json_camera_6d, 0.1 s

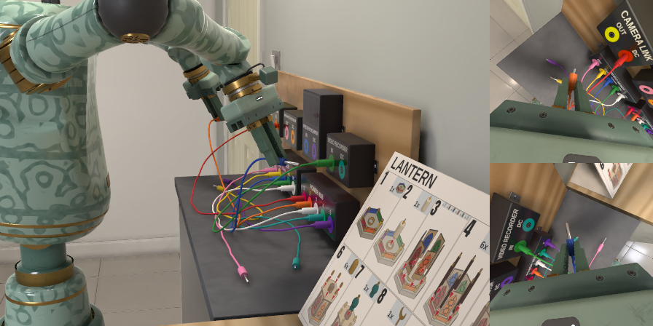R 56 -11 1089, 44 90 5, -62 34 -71, 13. L -70 -129 1664, 42 83 37, 69 -3 -73, 13. Base. Camera 442, 0 -98 -21
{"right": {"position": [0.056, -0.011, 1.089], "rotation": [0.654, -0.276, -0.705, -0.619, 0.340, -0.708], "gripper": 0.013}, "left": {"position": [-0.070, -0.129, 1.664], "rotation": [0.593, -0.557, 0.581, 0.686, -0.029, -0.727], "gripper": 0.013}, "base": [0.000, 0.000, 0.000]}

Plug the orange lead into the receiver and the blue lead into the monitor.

{"right": {"position": [0.055, -0.030, 1.145], "rotation": [0.762, -0.295, -0.577, -0.442, 0.415, -0.795], "gripper": 0.000}, "left": {"position": [-0.058, -0.121, 1.607], "rotation": [0.680, -0.530, 0.507, 0.566, -0.059, -0.822], "gripper": 0.001}, "base": [0.000, 0.000, 0.000]}
